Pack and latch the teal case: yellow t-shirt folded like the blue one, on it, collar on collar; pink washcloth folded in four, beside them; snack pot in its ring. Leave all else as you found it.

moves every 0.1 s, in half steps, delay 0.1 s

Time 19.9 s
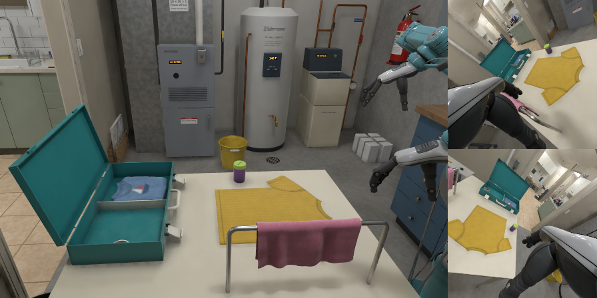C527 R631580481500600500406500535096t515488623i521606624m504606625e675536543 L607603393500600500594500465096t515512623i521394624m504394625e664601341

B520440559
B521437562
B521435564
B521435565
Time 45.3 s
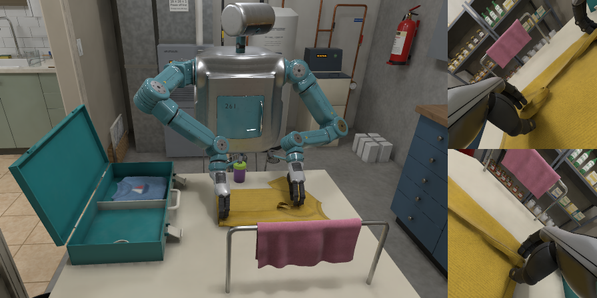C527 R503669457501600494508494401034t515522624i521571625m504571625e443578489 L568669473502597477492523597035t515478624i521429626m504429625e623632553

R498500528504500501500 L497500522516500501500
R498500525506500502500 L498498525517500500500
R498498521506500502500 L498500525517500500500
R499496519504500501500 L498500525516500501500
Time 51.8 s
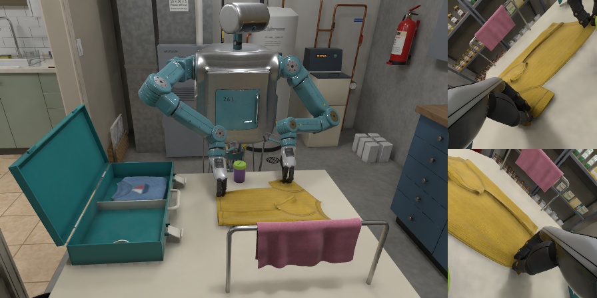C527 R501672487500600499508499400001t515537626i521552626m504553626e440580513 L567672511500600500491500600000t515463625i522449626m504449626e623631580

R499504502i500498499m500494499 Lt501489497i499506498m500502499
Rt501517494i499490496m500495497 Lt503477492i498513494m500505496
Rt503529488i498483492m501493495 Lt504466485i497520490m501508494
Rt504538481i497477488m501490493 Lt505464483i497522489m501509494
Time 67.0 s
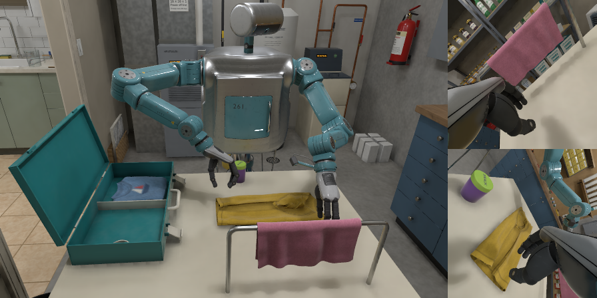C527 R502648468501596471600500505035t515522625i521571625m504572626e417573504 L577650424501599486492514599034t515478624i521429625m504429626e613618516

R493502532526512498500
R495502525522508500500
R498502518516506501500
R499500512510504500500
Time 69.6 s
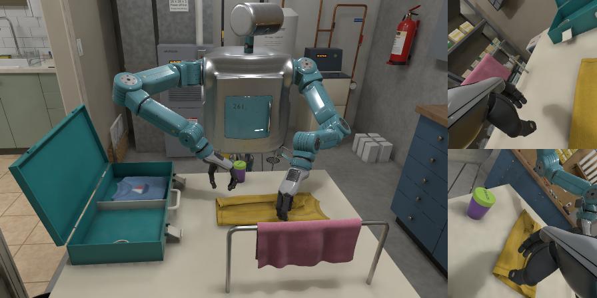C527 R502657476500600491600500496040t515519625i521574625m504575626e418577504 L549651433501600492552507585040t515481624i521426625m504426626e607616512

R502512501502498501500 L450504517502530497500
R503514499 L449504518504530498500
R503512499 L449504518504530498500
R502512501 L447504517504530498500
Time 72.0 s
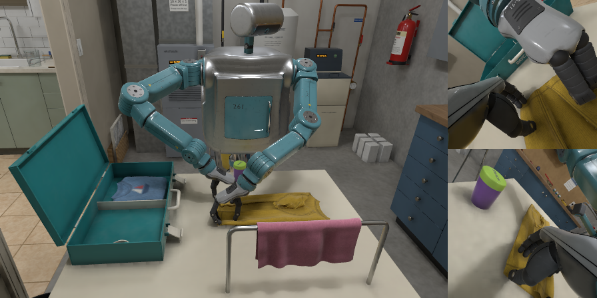C527 R504671476500600493600500498040t515519625i521574625m504575625e424585500 L506671449501600493598500517040t515481624i521426625m504426626e577607505

hold
L500506500500500500500
Lt501499500
Ri500501501 L502506501m500499499
hold
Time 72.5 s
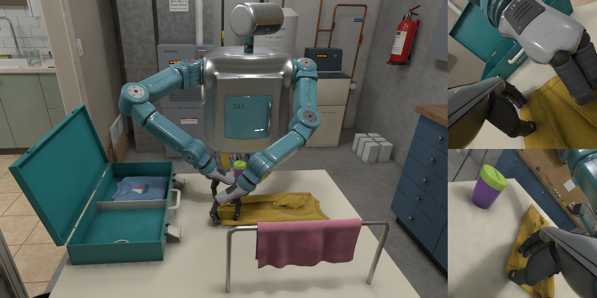C527 R504672476501600493600499498040t515519625i521574625m504574625e424585500 L506671449501600493598500517040t515481624i521426625m504426626e577607505

Rt500506500i500496501m500495500 Lt500494500i500504500m500505500
R502504501i500495500 L504506501m500504500
R504504501i500494500m500495500 L507506500i500505500m500504500e507496497
R504506501t500505500i500493500m500495500 L507506500t500495500i500505500m500505500e508492496
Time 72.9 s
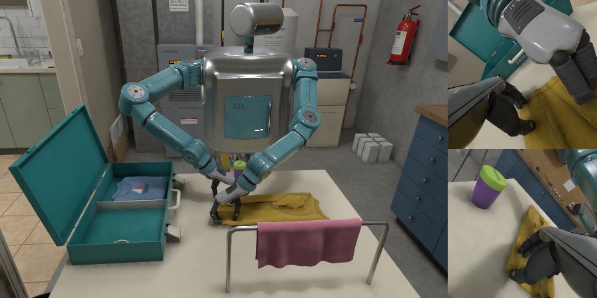C527 R504672476501600493600499498032t515524625i521570626m504570625e424585500 L506671449501600493598501517033t515477624i521429625m504429625e577607504

R503506499t500505500i500494500m500495500 L507504500
R502506501t500505500i501494500m500495500 L509504501t500496500i500505500m500504500
R502506501t500505500i501493500m500495500 L509506501t500495500i500505500m500505500
R503506499t500505500i500493500m500495500 L507506500t500495500i500505500
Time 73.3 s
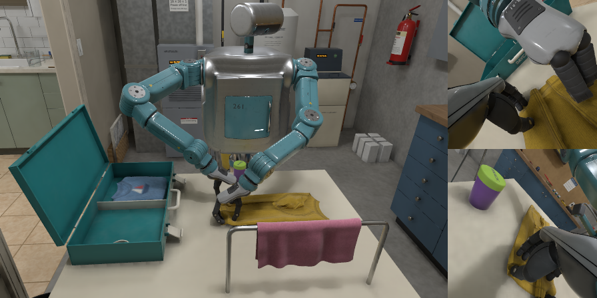C527 R505672476501600493600499498022t515528625i521565626m504565625e425585500 L507671449501600493598500517025t515473624i521433625m504434625e579606504

R503506499t500505500i500493500m500495500 L507506500t500496500i500505500m500504500
R502506501t500506499i500493499m500495500 L507506500t500495500i500505500m500505500
R502506501t500506499i500492499m500495500 L507506500t500495500i500505500
R504506501t500506500i500493500m500495500 L507506500t500495500i500505500m500505500
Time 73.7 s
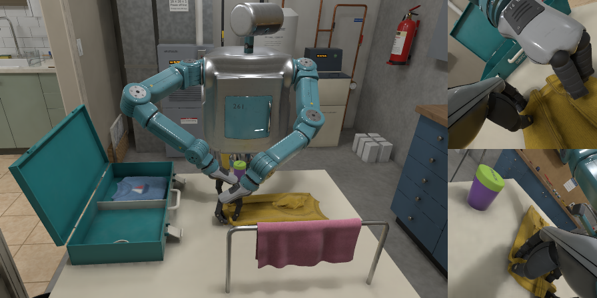C527 R506671476501600492600499498010t515533625i521557626m504559625e425585499 L508671449501600493598501517015t515468625i521439625m504439625e580606504

R504506501i500494500m500495500 L509506501t500495500i500506500m500505500
R503506499t500506500i500494499m500494500 L509506501t500494500i500506500m500505500
R502506501t500503499i500495498m500494499 L507506500t500494500i500507500m500505500
Rm500493499 Lt500493499i500508499m500506500
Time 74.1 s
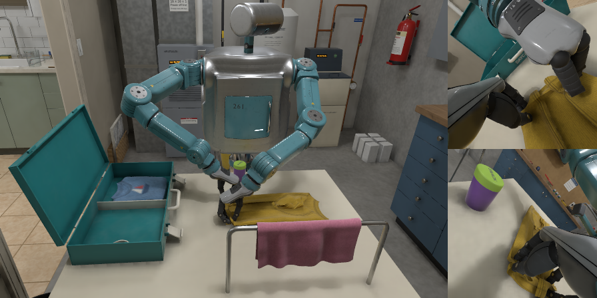C527 R508671476500600492600499498003t514535626i521550626m504554626e426585499 L509671449501600493598501517006t515464625i521443627m504444626e582606504

Rt501505499i500498500m500495499 Lt500495499i500503498m500506499
Rt502518495i499492497m500496497 Lm500507499
Rt504530489i498485493m501493495 Lt501490497i500509497m500504498
Rt505539482i497478489m501489493 Lt502478492i499517495m500507496
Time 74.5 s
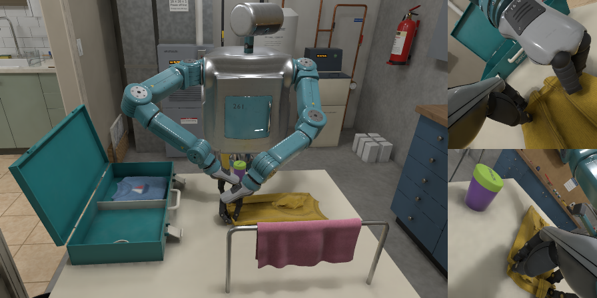C527 R508672477500600492600500498000t514535626i521548625m504552626e427585499 L510671449501600493598501517004t515464626i521444626m504447627e582606504

Lt504467485i498524490m501511493
Lt505462482i497526488m501513493
hold
Rm501490495
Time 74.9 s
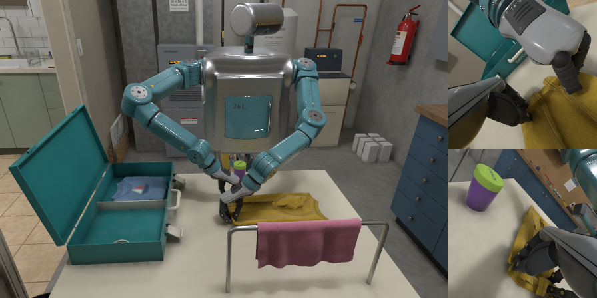C527 R508672477500600493600500498000t513537625i521547625m504550625e427585499 L510671449501600493598500517001t514464626i521448626m504448626e582606504

hold
hold
R500492500 L504494501
R500482500501500503500 L504482501500500500500
R503476499 L506476499501500503500
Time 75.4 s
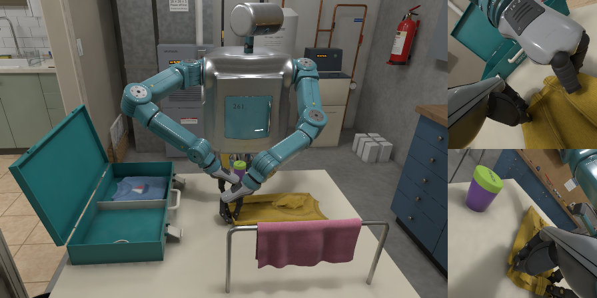C527 R508670477500600493600500498000t513537625i521547625m504550625e426585499 L510670449501600493598500517001t514464626i521448626m504448626e582606504

R504472501 L504472501
R507470500501500503500 L506472502499500502500
R509470501 L509470501499500502500
R513468499e507478493 L512470501501500503500
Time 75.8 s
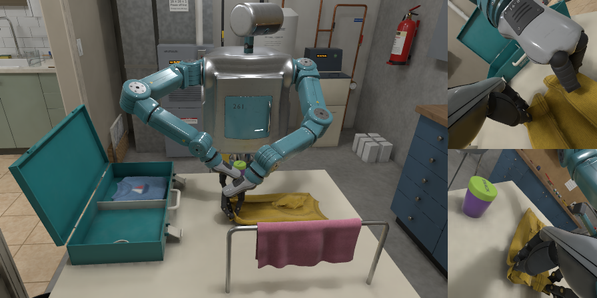C527 R509664477498600493600502498000t513538625i521547625m504550625e426582498 L511664450500600492598502517001t514464626i521448626m504448626e586604503

R514468500501500503500 L514468500499500504500
R521468502 L519468501e532484495
R522468503 L523466501501500503500e534482496
R527466504501500503500 L528466502501500503500e536486500
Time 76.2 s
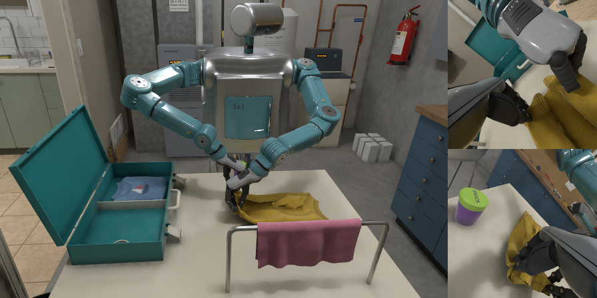C527 R513657477496600493600503498000t513538625i521547625m504550625e429576496 L515656450497600492598504517001t514464626i521448626m504448626e594601501

R529466503 L529468503499500504500e539488503
R535468502501500503500 L534470504
R535472502501500503500 L535472502501500503500
R523482501 L523482501
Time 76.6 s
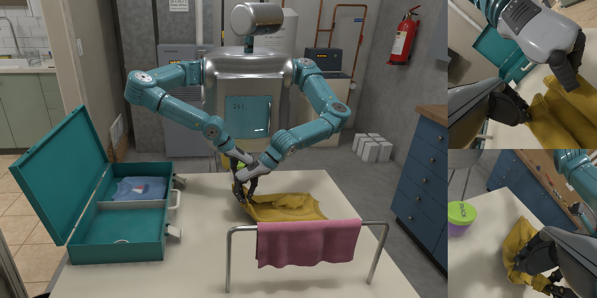C527 R519650478494600493600505498000t513538625i521547625m504550625e432573494 L521650450495600492598506517001t514464626i521448626m504448626e601599502

hold
hold
hold
L500500500
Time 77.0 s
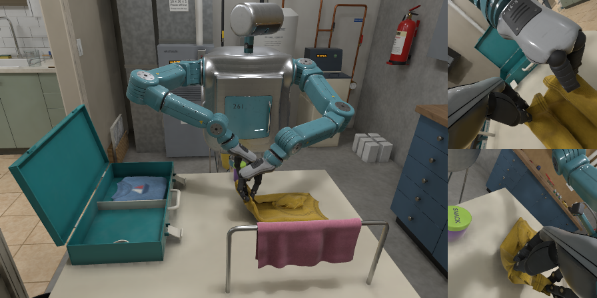C527 R521649478494600493600506498000t513538625i521547625m504550625e435572493 L523649451494600492598507517001t514464626i521448626m504448626e604598502

R502500501 L502498501
R516492501 L516490501501500503500
R535480502499500502500 L535480502
R548474504499500504500 L548476504499500504500
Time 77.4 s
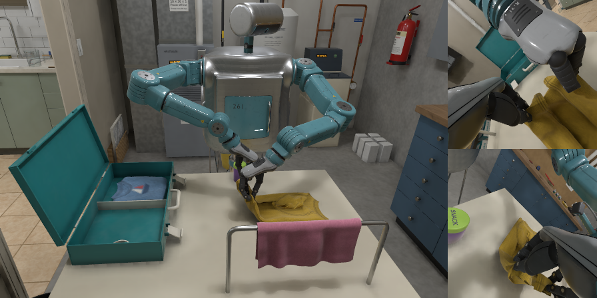C527 R524647478494600493600506498000t513538625i521547625m504550625e438571492 L527647451493599492598508517001t514464626i521448626m504448626e608598503

R553476504 L553476504
R555480504501500503500 L554482506499500504500
R557484505501500503500e559484485 L555484504499500504500
R559488506501500503500 L560488505499500504500
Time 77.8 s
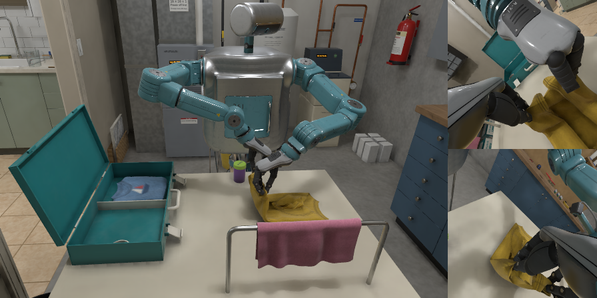C527 R534643479491599493600509498000t513538625i521547625m504550625e446569489 L537643452491599491598511518001t514464626i521448626m504448626e616597506

R560490505499500502500 L560490505
R560494505499500502500 L560496505501502503500i497525488
R560498505501500503500 L560498505499502504500
R560502505501500503500 L560502505499500504500e541498525
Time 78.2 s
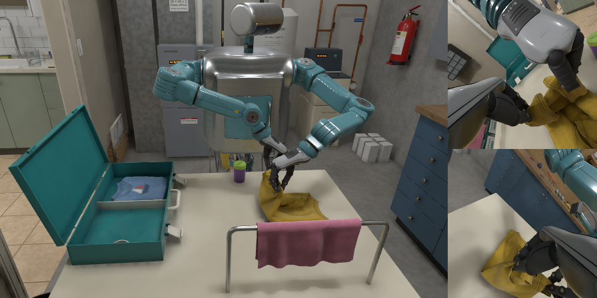C527 R547641480489599493599511498000t513538625i521548625m504550625e459567487 L549641453488599491598514517001t515464626i522448626m504448626e625598511

R559504506498500503500 L559506506499500504500
R557508505498500503500e559502502 L557510505t505461482m501513493
R554512506501500503500e560506505 L554514506501500503500
R550516505 L551516503499500504500
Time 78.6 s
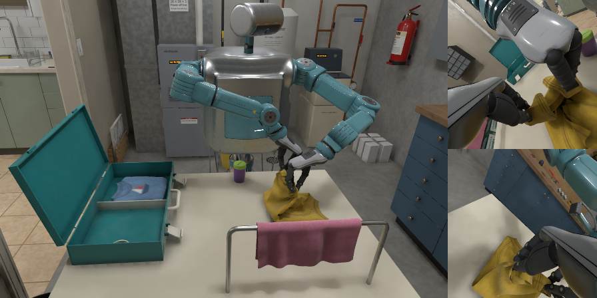C527 R559642481486599493599514498000t513538625i521548625m504550625e472569486 L562642454485598490597516517001t515464626i522449626m501448626e633598517

R548518504499500502500 L547518503499500504500i496525487
R545520502499500502500e542538507 L544520503501500503500m504513493
R541522504499500502500e536548508 L541522504501500503500
R535524502501500503500e535548509 L537526503501500503500t505461481
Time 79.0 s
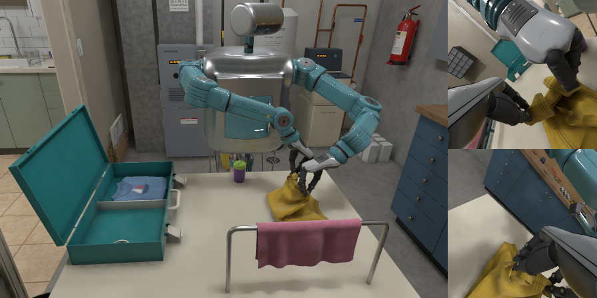C527 R570647482485599494599515498000t513538625i521548625m504550625e483574488 L572646455482598490597519517000t515463626i522448626m501448626e638600522

R532524503e531544511 L532526503499500504500
R528528502499500502500e530544513 L529526503
R525528502498500503500e528542516 L525526502501500503500
R521526502e526544515 L521528502501500503500
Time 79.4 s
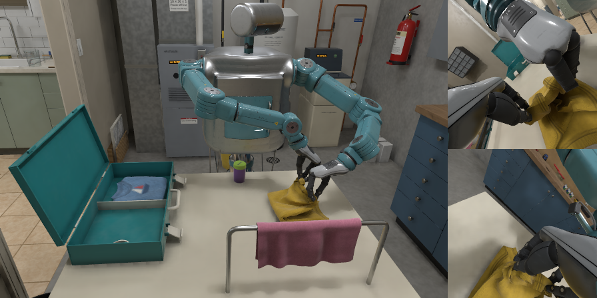C527 R576652482483598493598517498000t513538625i521548625m504550625e490584490 L579652455480597490596522517000t515463626i522448626m501448626e640602526

R517526500499500502500e519540515 L517528500
R513526499e518532512 L513526499499500502500
R511524502499500502500e515526513 L509524501498500503500
R508524503e514524512 L508524503
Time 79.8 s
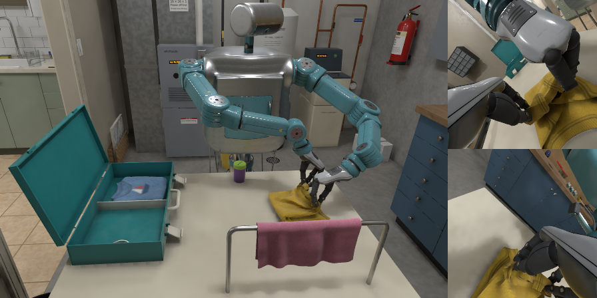C527 R579658483481598493598519498000t513538625i521547625m504550625e495592494 L582658456478597489596524517000t515463626i522448626m501448626e639605527

R504522501501500503500e511522512 L507522500499500502500
R503520499e509522511 L503520499501500503500
R503518499e506520509 L503518499
R503512499 L502512501
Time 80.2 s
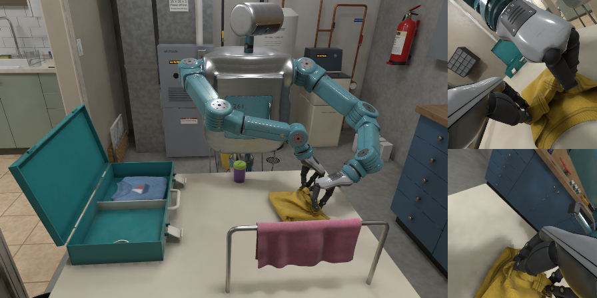C527 R580662483479598493598521498000t513538625i521547625m504550625e497597496 L583662456476596489595526517000t515463626i522448626m501448626e638607528

R500504500 L500504500
hold
hold
hold
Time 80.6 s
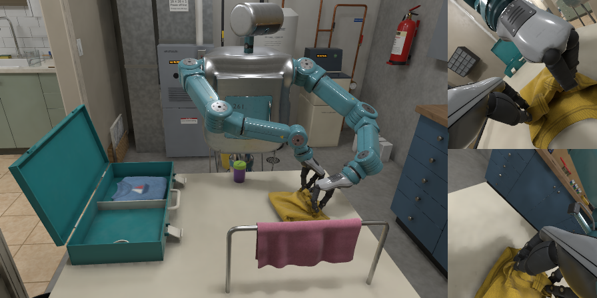C527 R581663483480598493598520498000t513538625i521547625m504550625e497598497 L583663456476596489595526517000t515463626i522448626m501448626e638608528

Rt506534484i498481490m500492495 Lt504464483i497524488m504511494
Rt504517492i499496497m500503498 Lt502480492i499510495m503501497
Rt503493499i500516501m500516501 Lt501505498i500489499m501488499
Rt502480500i500523501m501520501 Lt500517499i499480500m500477501
Rt503477500i500522500m501518500 Lt500521499i499480499m501480499
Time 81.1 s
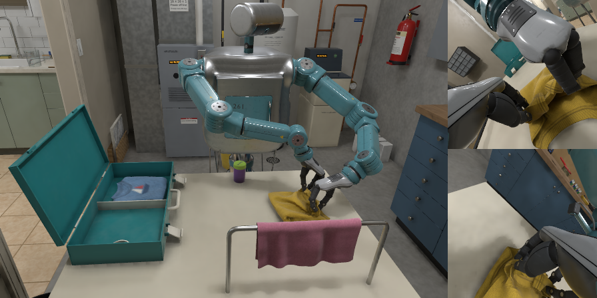C527 R581663483480598493598520498004t514538623i521555625m504559625e497598497 L583663456476596489595526517007t515464624i522443626m503441625e638608528

Rt501484500i500516499m500512500 Li499485499m501487499
Rt500495500i500507500 Lt500506500i500494500m500497499
Ri500502500 Li500499500
Lt500499500
